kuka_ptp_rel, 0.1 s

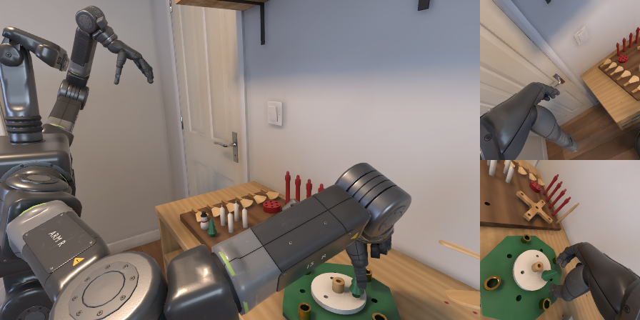R joints 76 77 -57 74 107 -69 -50, 512 -517 99, 13 -6 -99, 76 65 7, 43, tips 15 18 125, 23 76 126, 7 76 126, -10 40 65, -22 39 58. L joints 151 57 -79 95 104 -116 42, 330 303 453, 0 0 -100, -100 0 0, 96, tips 15 12 123, 21 -106 124, 4 -106 125, -13 -107 122, -28 -104 102. Torso joints 248. Base. Camera 113 -785 437, 49 83 -27, 86 -52 -4

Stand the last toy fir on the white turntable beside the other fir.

R: PTP_REL {A1 1.89, A2 0.20, A3 0.84, A4 2.22, A5 -2.24, A6 -1.31, A7 5.37}
R: GRIP(43.9)
L: PTP_REL {A1 0.02, A2 -0.03, A3 0.00, A4 -0.05, A5 0.00, A6 -0.02, A7 -0.01}
